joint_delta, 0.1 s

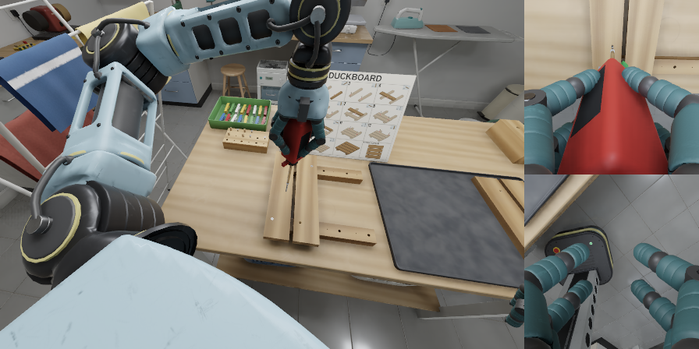R joints 65 80 -59 123 -90 97 -36, 388 -319 150, 0 1 -100, -20 -98 -1, 35, tips 19 -26 131, 19 26 131, -19 26 131, -19 -26 131. L joints 111 51 -85 115 -69 104 6, 392 172 280, 0 1 -100, 49 -87 -1, 15, tips 21 15 129, 19 -16 130, -19 -15 129, -19 18 130. Torso joints 741. Base. Head 37 52. Camera 113 45 555, 49 38 -78, 61 -80 0

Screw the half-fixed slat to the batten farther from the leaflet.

R500501500501500499500499i500500500m500500500r500500500 L484429498539503450603485t497470482i500544466m500543466r500454464 B500500500
